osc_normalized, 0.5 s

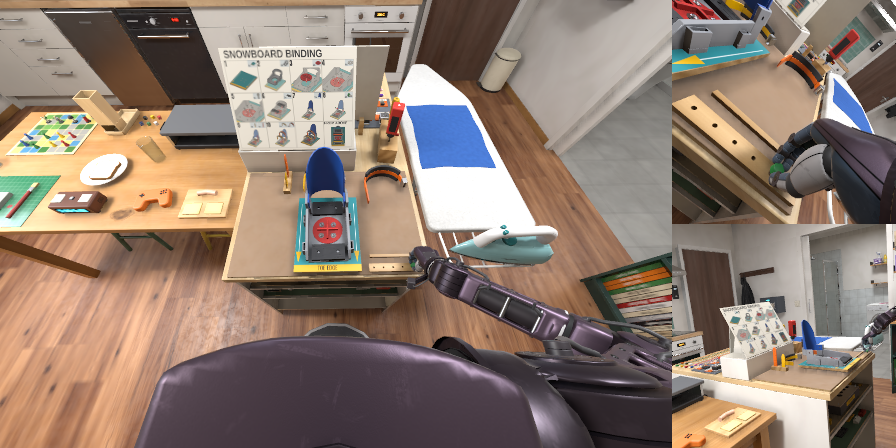R 358 -231 38, 0 -1 -100, 100 5 0, 8, tips 13 30 105, 20 51 105, 5 51 105, -8 34 52, -17 33 47. Base. Head 2 60. Camera 117 -1 695, 50 2 -87, 3 -100 0

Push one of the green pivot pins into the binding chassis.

[-0.001, 0.001, 0.049, 0.000, 0.000, 0.000, 1.00, 0.000, 0.000, 0.000, 0.000, 0.000, 0.000, 0.000, 0.000, 0.000, 0.001, 0.000, -0.018, -0.003, 0.004, -0.018, 0.000, 0.000, 0.000, 0.000, 0.000]
